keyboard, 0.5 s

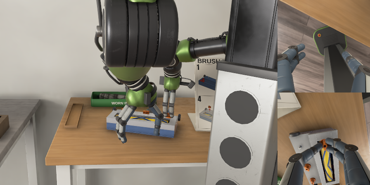R 128 389 1038, -2 99 -10, -28 -10 -96, 7, tips 0 -11 144, 12 13 147, -12 13 147. L 15 362 785, -1 100 -1, 90 2 43, 92, tips 0 55 146, 12 -54 147, -12 -54 147. Base. Camera 474, 1 29 96, 100 -3 0

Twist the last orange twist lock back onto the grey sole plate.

R> a5 f7 w45 q17 x7
